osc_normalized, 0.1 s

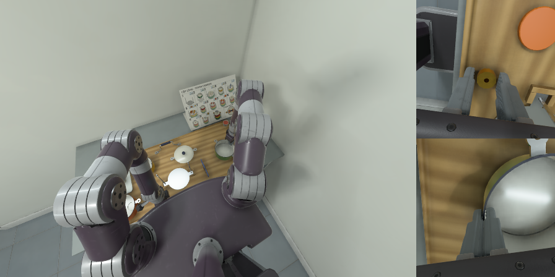R 368 -389 56, 0 0 -100, -30 95 0, 4. L 226 125 34, 0 0 -100, 100 -4 0, 32. Base. Camera 4 -33 884, 47 -24 -85, -45 -89 0

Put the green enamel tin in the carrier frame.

[0.004, 0.003, 0.056, 0.001, 0.001, 0.013, 1.00, 0.006, 0.008, 0.047, 0.002, 0.002, 0.014, 0.32, 0.000, 0.000, 0.000]
